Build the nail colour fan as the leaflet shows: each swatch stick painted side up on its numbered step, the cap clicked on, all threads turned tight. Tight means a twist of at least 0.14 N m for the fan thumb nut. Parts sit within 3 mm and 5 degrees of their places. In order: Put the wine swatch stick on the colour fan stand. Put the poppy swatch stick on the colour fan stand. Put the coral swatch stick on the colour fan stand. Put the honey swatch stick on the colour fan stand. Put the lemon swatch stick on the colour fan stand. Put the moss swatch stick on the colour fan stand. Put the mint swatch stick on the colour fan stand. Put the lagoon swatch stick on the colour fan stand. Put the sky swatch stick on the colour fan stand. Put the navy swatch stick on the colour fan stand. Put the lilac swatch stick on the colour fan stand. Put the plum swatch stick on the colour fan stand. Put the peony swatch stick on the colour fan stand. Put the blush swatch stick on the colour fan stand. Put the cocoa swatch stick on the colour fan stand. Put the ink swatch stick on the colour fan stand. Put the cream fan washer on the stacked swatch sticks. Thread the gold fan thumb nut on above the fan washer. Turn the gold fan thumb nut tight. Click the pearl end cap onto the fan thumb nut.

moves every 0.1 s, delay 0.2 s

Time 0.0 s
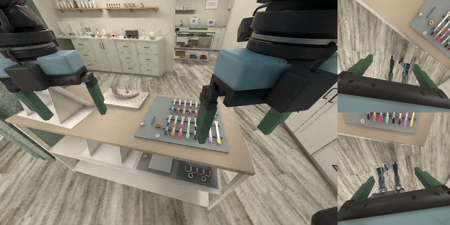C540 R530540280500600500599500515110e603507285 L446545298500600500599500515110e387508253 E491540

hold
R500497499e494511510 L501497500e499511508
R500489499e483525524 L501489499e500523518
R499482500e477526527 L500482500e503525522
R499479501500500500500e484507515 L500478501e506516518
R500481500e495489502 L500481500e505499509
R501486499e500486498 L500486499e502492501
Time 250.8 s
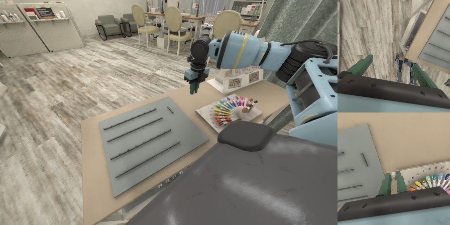C547 R539592368500600500586500551015e606538324 L400550242500600500580500560110e379522173 E463547

R551499482
R551500482
R549501482
R550502481e528517462
R550502482e525520461
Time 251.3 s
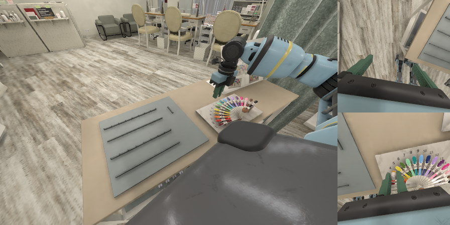C547 R567591358500600500586500551015e626544306 L400550241500600500580500560110e379522173 E463547

R547502483
R543502485
R532502488499500500500
R519500493
R509500497
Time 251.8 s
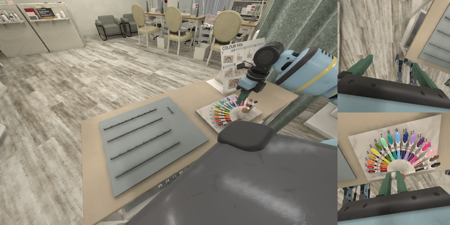C547 R592593349500600500586500550015e636553287 L400550242500600500580500560110e379522173 E463547

hold
R500500500
hold
hold
R501502499
R502504497
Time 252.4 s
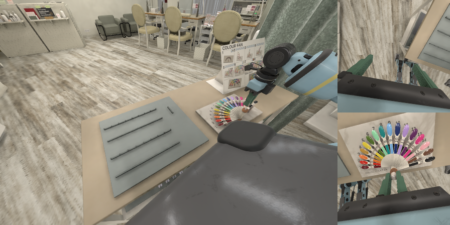C547 R595593348500600500586500551015e637553285 L400550242500600500580500561110e379522173 E463547

R502506496
R502508496
R501507497
R500505499
R500504500
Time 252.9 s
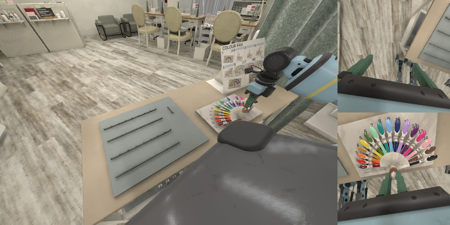C547 R596596346500600500586500551015e638553283 L400550242500600500580500560110e379522173 E463547

R500504500
hold
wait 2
R500501500
R500503500
R500504500
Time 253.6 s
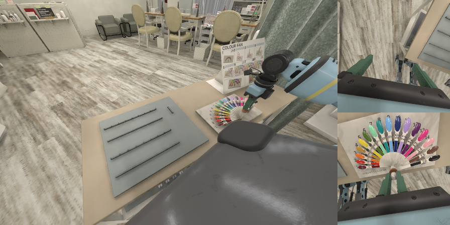C547 R596597346500600500586500551015e638553283 L400550242500600500580500560110e379522173 E463547

R500505500
R500505500
R500504500
R500506500
R500507500
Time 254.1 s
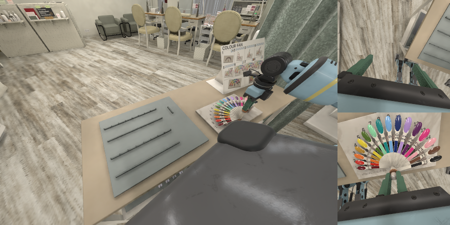C547 R596599346500600500586500551015e638553283 L400550242500600500580500560110e379522173 E463547

R500507500
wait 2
R500505500
R500504500
R500502500
R500500500
R500498500
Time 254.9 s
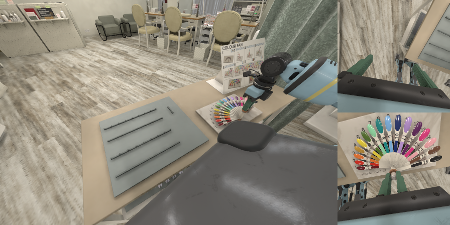C547 R596599346500600500586500551015e638553283 L400550242500600500580500561110e379522173 E463547

R500497500
hold
hold
R500500500
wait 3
R500500499500500500515
hold
R500500500
hold
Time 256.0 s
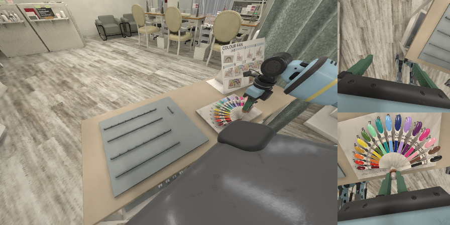C547 R596599346500600500586500551028e638553282 L400550242500600500580500560110e379522173 E463547

R500497500
R500490500
R500480500500500500540
R501468500500500500540e499491505
R502460497500500500540e501484503
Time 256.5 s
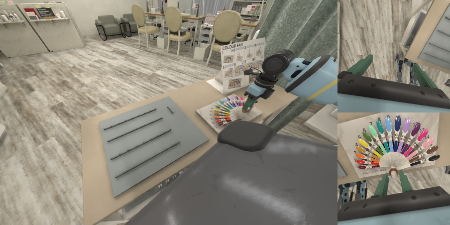C547 R596595346500600500586500551035e638552283 L400550242500600500580500560110e379522173 E463547

R506456490500500500540e503480496 Le500500500
R509457484499500500540e504481490 Le500499499
R512461480499500500531e506482484
R511470480e505485484
R508479485e504487486
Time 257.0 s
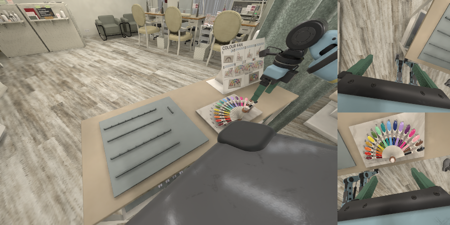C547 R599574341500600500586500551100e639545281 L400550242500600500580500561110e379522173 E463547

R505488491e502489491
Re501493495
hold
R500500500
hold
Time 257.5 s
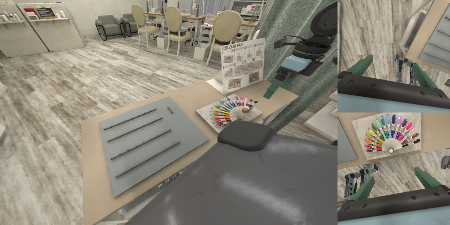C547 R602566335500600500586500551110e641538275 L400550242500600500580500560110e379522173 E463547

hold
hold
hold
hold
hold
hold
